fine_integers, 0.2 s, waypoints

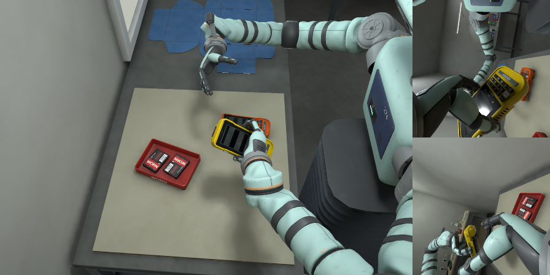R 496 -92 295, -54 80 25, 66 59 -47, 81, tips 13 -11 103, 18 89 104, 4 90 105. L 434 82 242, 46 -51 -73, 31 86 -40, 68, tips 12 0 104, 17 -80 105, 3 -80 105. Base. Camera 465 593 981, 7 -58 -81, -100 -7 -3
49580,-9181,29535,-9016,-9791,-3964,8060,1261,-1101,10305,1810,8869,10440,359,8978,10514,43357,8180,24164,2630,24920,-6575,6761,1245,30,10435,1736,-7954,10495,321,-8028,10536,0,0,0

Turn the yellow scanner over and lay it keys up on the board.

49603,-9197,29526,-9063,-9869,-3910,8060,1267,-1099,10305,1815,8867,10453,365,8998,10511,43028,10913,15187,1069,28563,-3107,5290,1462,-4072,9750,1666,-5022,10210,339,-6710,10442,-17,8,0
